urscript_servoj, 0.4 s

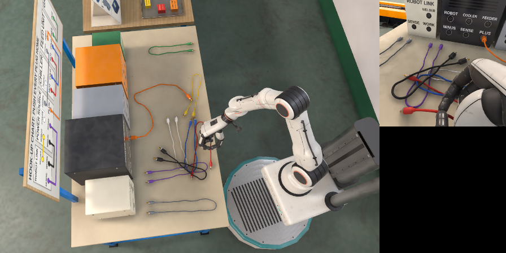R joints 71 34 122 -94 -58 91, 371 -308 50, 14 47 -87, 96 -28 0, 0, tips 25 55 155, 27 74 157, 9 64 89, -14 61 80, -31 59 72. Torso joints 584. Base. Camera 693 146 1683, -15 -35 -93, -94 33 3
servoj([1.2337, 0.5890, 2.1345, -1.6390, -1.0067, 1.5804])
rq_move(255)
set_thumb([0.025, 0.055, 0.155])
set_index([0.027, 0.074, 0.157])
set_middle([0.009, 0.064, 0.089])
set_ring([-0.014, 0.061, 0.080])
set_little([-0.031, 0.059, 0.072])
set_torso([0.584])
set_base([0.000, 0.000, 0.0000])

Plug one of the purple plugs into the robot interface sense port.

servoj([1.2575, 0.7061, 2.0635, -1.6225, -0.9917, 1.5106])
set_thumb([0.026, 0.063, 0.151])
set_index([0.028, 0.066, 0.152])
set_ring([-0.015, 0.060, 0.080])
set_little([-0.030, 0.059, 0.072])
